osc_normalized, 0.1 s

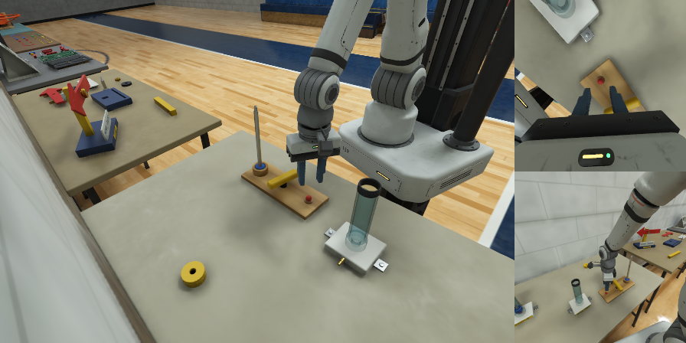R 405 92 92, 0 0 -100, 96 -28 0, 35. Base. Camera 720 508 519, -31 -73 -61, -90 44 -7

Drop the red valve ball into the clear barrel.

[0.002, 0.001, -0.017, 0.005, 0.000, 0.007, 0.37, 0.000, 0.000, 0.000]
